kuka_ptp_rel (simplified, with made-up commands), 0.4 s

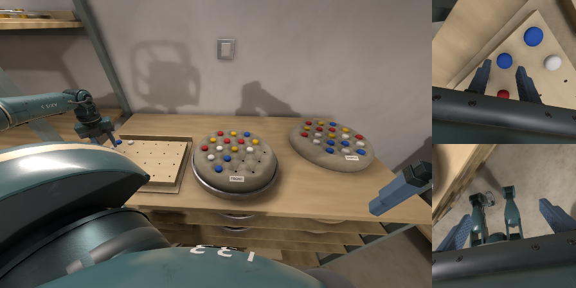R joints 118 44 -87 122 -60 98 -99, 323 -141 272, 0 0 -100, 0 -100 0, 110. L joints 69 111 -86 78 -80 77 -146, 197 702 73, -1 0 -100, 92 -39 -1, 42. Torso joints 361. Base. Head 36 40. Camera 98 51 478, 62 45 -64, 59 -80 0

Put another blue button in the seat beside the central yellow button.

R: PTP_REL {A1 -0.01, A2 -0.11, A3 -0.03, A4 -0.10, A5 -0.01, A6 0.01, A7 0.00}
L: PTP_REL {A1 -0.21, A2 -0.80, A3 -1.75, A4 -0.86, A5 0.61, A6 -1.80, A7 -0.48}
L: GRIP(38.6)
